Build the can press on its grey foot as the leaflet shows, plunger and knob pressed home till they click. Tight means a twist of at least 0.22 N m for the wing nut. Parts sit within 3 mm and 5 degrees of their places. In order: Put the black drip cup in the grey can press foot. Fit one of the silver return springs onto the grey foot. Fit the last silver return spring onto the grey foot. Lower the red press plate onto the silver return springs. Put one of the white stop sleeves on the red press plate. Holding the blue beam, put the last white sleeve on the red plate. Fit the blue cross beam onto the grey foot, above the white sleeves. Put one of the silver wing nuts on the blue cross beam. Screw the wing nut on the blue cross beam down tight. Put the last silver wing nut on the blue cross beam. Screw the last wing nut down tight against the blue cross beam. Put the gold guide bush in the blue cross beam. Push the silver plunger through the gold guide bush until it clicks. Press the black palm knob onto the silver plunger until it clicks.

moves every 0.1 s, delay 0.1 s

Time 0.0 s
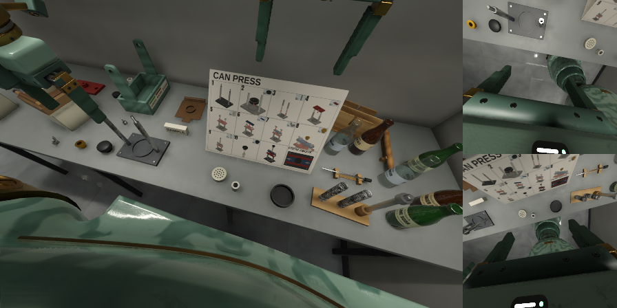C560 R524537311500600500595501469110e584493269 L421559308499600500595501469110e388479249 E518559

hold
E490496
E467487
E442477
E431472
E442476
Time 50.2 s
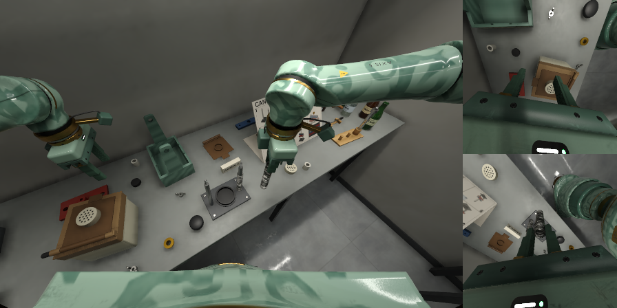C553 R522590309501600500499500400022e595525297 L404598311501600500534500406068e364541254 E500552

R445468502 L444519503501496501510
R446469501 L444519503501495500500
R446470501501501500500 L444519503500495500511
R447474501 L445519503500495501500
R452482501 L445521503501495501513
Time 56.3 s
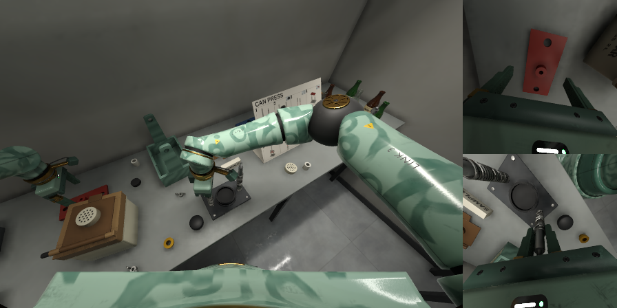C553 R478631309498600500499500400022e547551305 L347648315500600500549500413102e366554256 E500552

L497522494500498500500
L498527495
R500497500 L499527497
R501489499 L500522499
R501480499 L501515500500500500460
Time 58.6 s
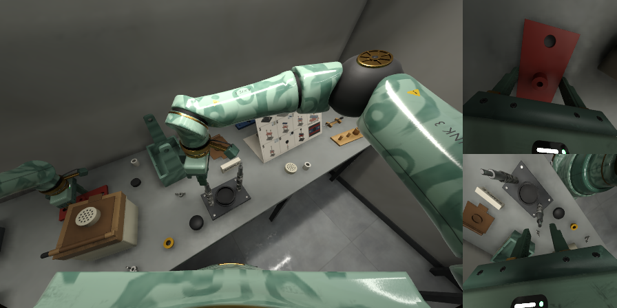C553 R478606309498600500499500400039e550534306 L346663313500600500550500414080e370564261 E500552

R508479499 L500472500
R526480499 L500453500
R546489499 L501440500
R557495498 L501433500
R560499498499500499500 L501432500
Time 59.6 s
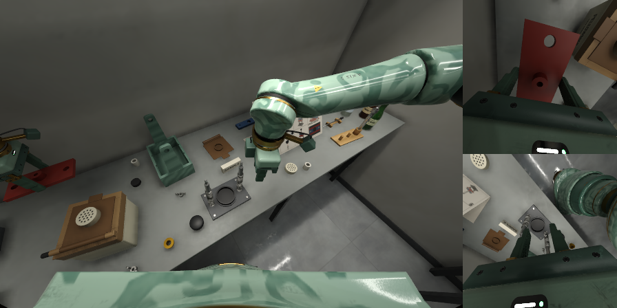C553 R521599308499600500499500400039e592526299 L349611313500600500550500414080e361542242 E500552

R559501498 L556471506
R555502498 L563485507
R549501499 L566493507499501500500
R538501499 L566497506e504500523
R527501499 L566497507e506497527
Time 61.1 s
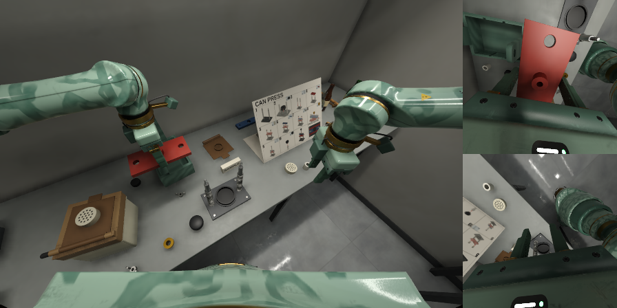C553 R558599307500600500499500400039e621527275 L448596323500600500550500413080e386540288 E500552

L561501506
L554506505
L534513503
L514517501
L503511500
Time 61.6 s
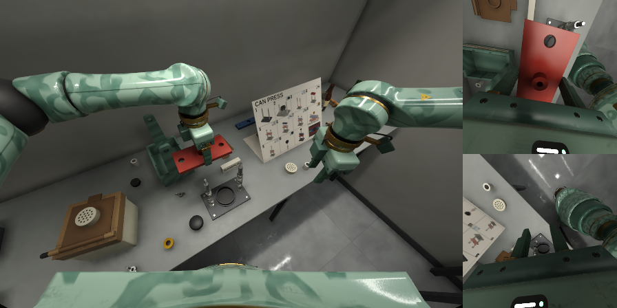C553 R558599307500600500499500400039e621527275 L477600326499600500549500413080e409541303 E500552

L500503499
hold
hold
L510499494
L520500488501499500500
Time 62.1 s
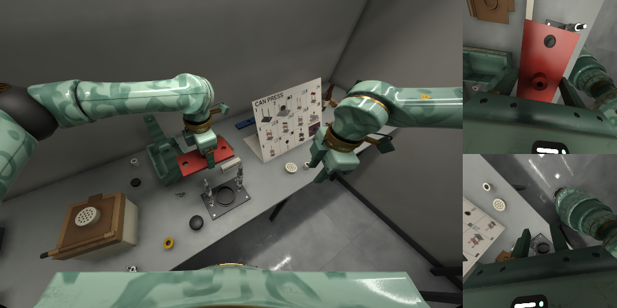C553 R558599307500600500499500400039e621527275 L478604326500600500549500413080e410544303 E500552

L527501484501498500500
L528502483
L522504487500499499500
L514507491
L507510495
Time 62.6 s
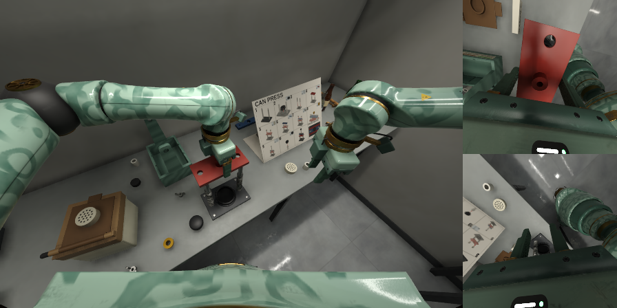C553 R558599308500600500499500400039e621527275 L491605319500600501551501414080e420544306 E500552

L502512498
L500513499
L500512500
L500509500
L500506499
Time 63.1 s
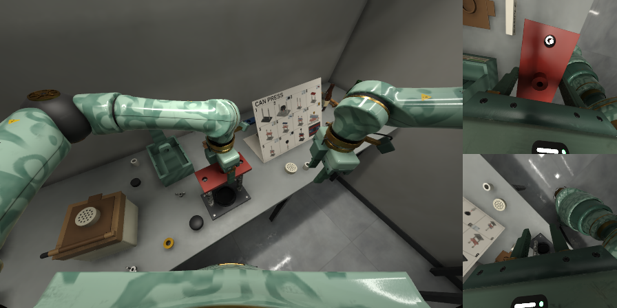C553 R558599307500600500499500400039e621527275 L493613318500600501551501414080e422549306 E500552

L500505499
L500506499
L500509499
L500512499
L499517500
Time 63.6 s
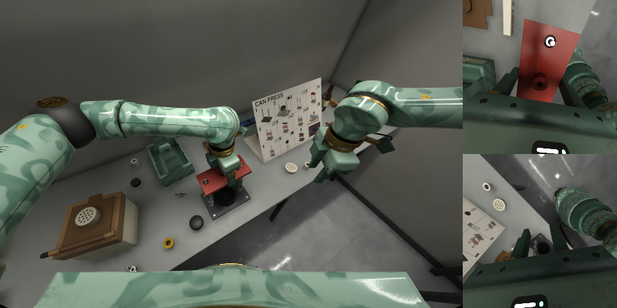C553 R558599308500600500499500400039e621527275 L493617318501600501551501414080e422552305 E500552

L499518501
L500511501e501512497
L500507500e499510497
L500505500e500505499
L500505500e501502500
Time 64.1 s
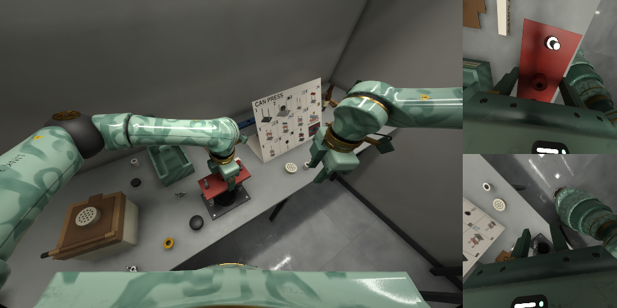C553 R558599308500600500499500400039e621527275 L493625318500600501551501414080e423558304 E500552

hold
hold
hold
L499500500501499499516
hold
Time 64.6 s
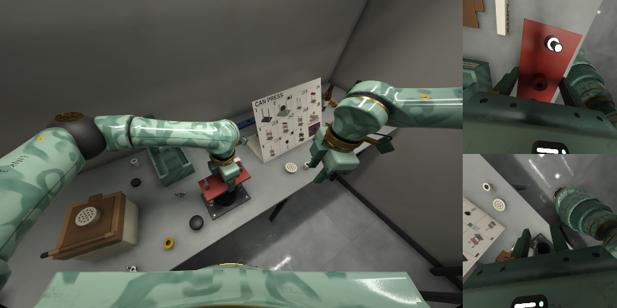C553 R558599308500600500499500400039e621527275 L493627318500600500551501414080e423559304 E500552

hold
L500500500
hold
hold
L500493499
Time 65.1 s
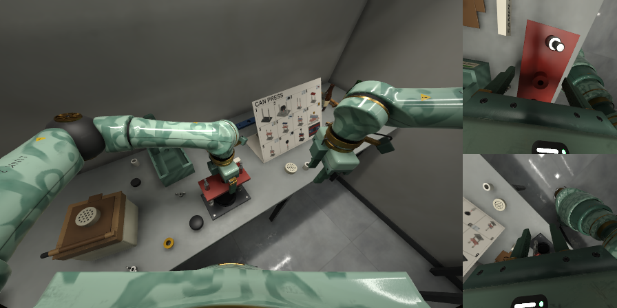C553 R558599308500600500499500400039e621527275 L493627318500600501552501414096e423559304 E500552

L500482499
L499473500
L499469499
L499467499
L500466499
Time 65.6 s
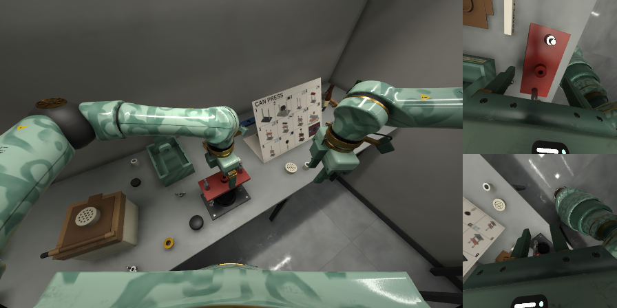C553 R558599308500600500499500400039e621527275 L492615318501600502552501414096e422552305 E500552

L496463501
L488458504
L474463509502495500493
L457478516506484498500
L444491522508478496493e448499478
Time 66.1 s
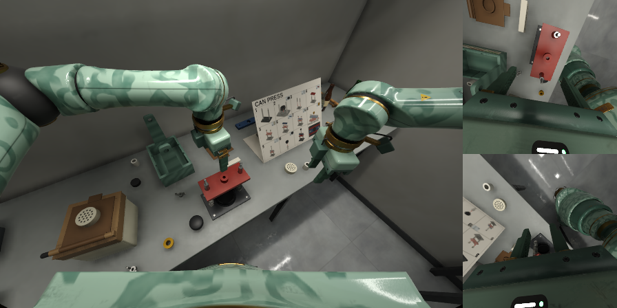C553 R558599308500600500499500400039e621527275 L484595321501600504557503418089e415537305 E500552

L440498523508478496500
L441501523508480497495
L442501523508480497500
L441501523508480497494
L440502523508480497500
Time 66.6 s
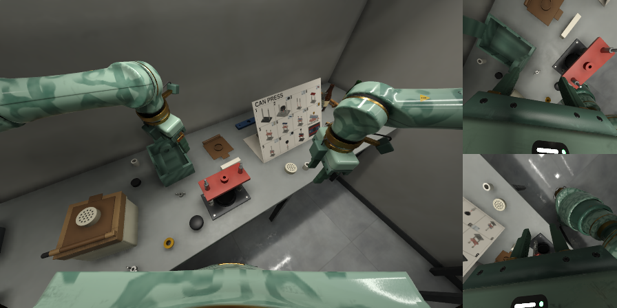C553 R558600308500600500499500400039e621527275 L452595334504598521585508448073e388539290 E500552

L440502523508480497495
L441501523508480497500
L441501524508480497494
L440501523508480497500
L440501523509480497495
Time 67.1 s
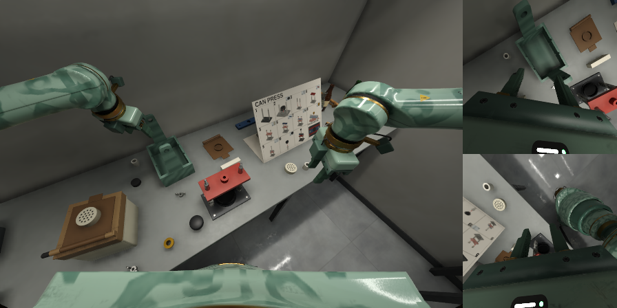C553 R558600308500600500499500400039e621527275 L419596347499594535599507485062e374542274 E500552

L440502523509480497500
L442508522509479497493
L445519521509478497500
L454533518507482498500
L469547513504491499500
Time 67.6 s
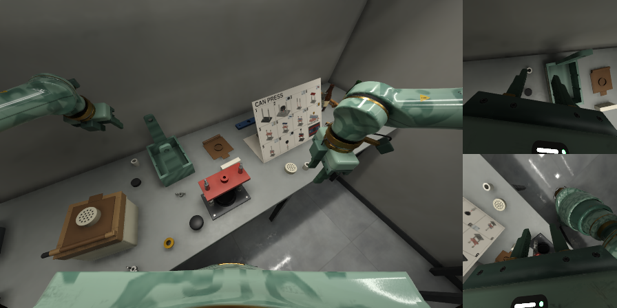C553 R558600308500600500499500400039e621527275 L387602359488587547597500524050e369545266 E500552

L484558507
L495562503e509520510
L501561500e511520512
L503557500
L504549500
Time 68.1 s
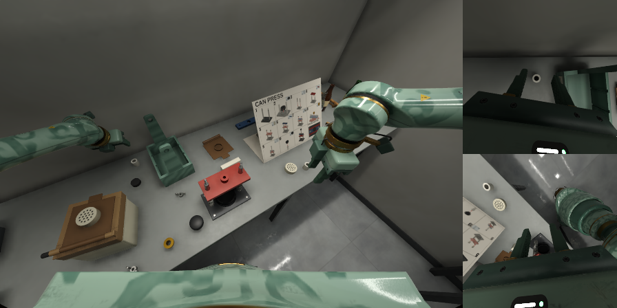C553 R558600308500600500499500400039e621527275 L380633362486586548596499529050e373555270 E500552

L504536500
L504521500
L503509499
L501502499
hold
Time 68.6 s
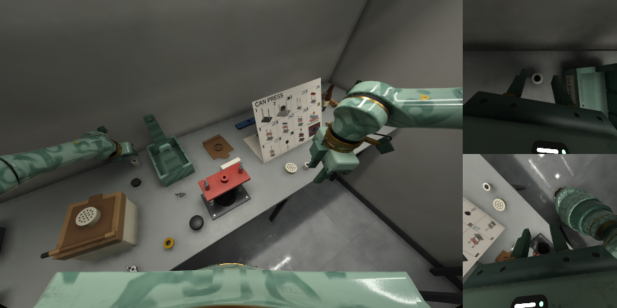C553 R558600308500600500499500400039e621527275 L381646362486586549596499528050e378563273 E500552

hold
L500509501
L500520502499501500500
L500524501
L499522501
L500518500
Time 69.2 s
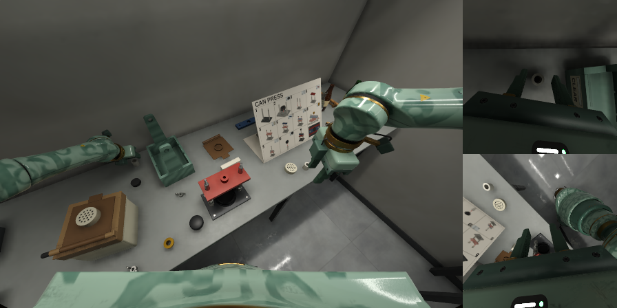C553 R558600308500600500499500400039e621527275 L381653363487587548596500528050e381567276 E500552

L501513499
L500506499
hold
hold
L500500500500500500460
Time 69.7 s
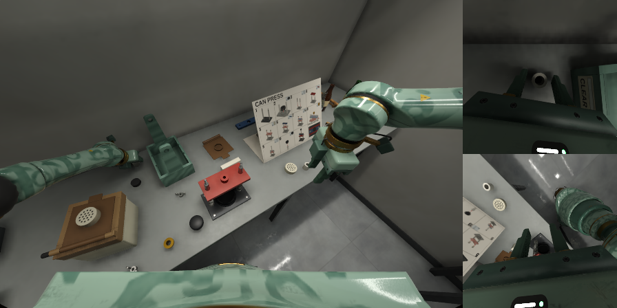C553 R558600308500600500499500400039e621527275 L381660363487587548596500528050e384571277 E500552

L500500500500500500460
L500500500500500500460
L500499499
hold
hold
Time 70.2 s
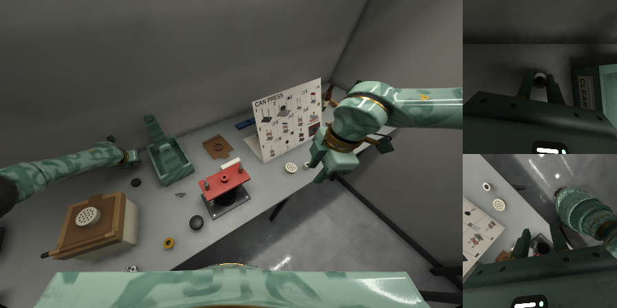C553 R558600308500600500499500400039e621527275 L381660363487587548596500527027e384571277 E500552

hold
L500486500
L500471500
L500456499e481474492
L500445500e480470490
L500439499500500500500e482471489
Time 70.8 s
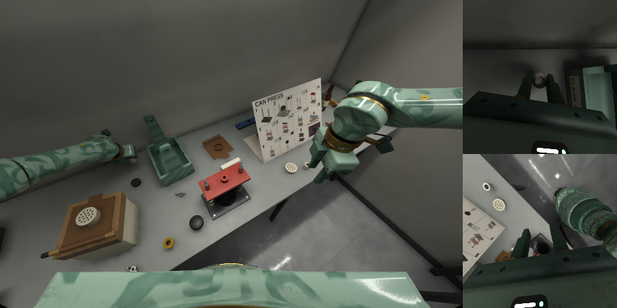C553 R558599308500600500499500400039e621527275 L381648363486587548596500528027e379564274 E500552

L501435500
L501435499
L503436498
L512438494499501500500
L523443489499505500500
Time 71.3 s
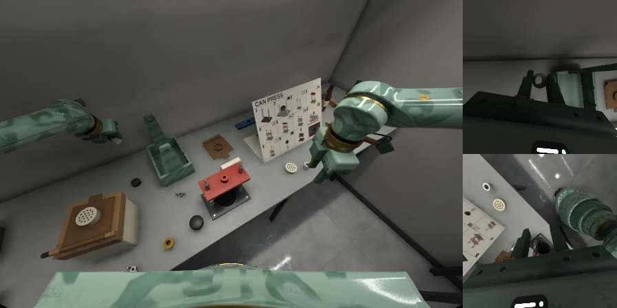C553 R558600308500600500499500400039e621527275 L381614362486586549596500528027e370550268 E500552

L538455483500519500500
L550468477500532500500
L557480472500535500500
L561489470500534500500e497495493
L563493469499533499500e499497498
